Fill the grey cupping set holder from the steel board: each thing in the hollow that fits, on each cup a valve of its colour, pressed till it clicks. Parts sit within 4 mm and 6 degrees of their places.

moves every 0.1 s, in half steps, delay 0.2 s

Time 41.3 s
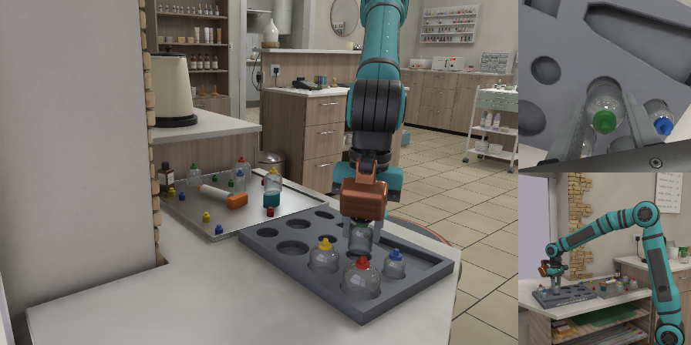C517 R547579407500600500595500468041

R501526502
R501522502
hold
hold
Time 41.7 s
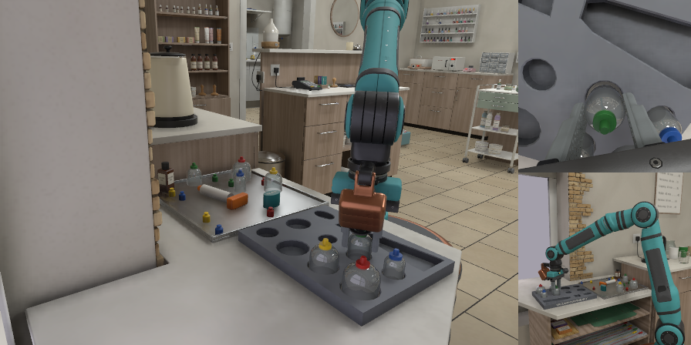C517 R547584407500600501595500468041

R501500504
hold
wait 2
R501496502498500501511
hold
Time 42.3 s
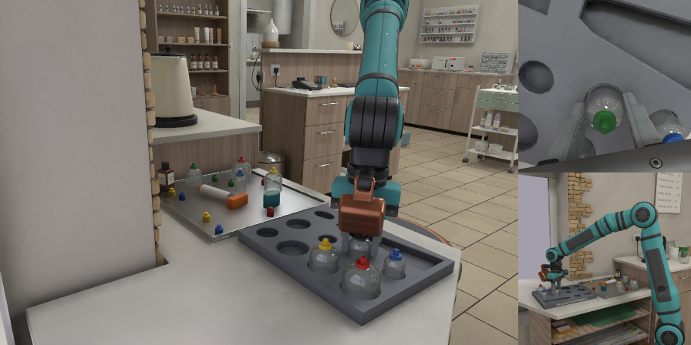C517 R547585408500600500595500468041

hold
R501498502500500500500
hold
hold
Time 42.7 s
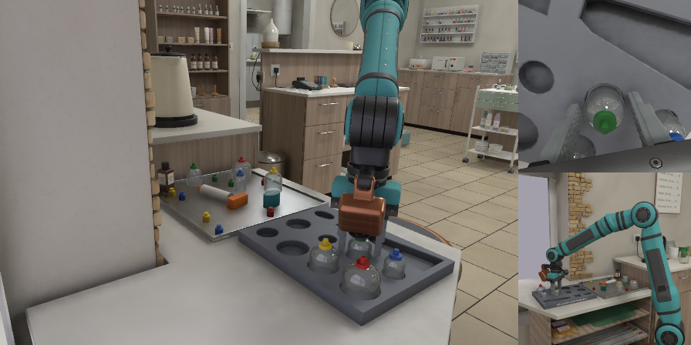C517 R547585408500600500595500468052

R501476502
R501450502
R499416504
R497394509
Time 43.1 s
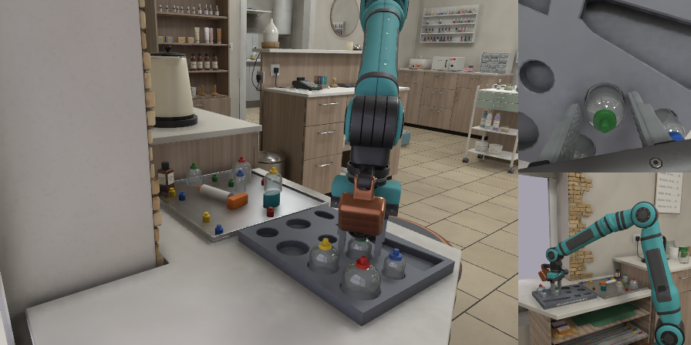C517 R547582408500600500595500468052

R489386531
R480394559500500500513
R467422591
R458452615
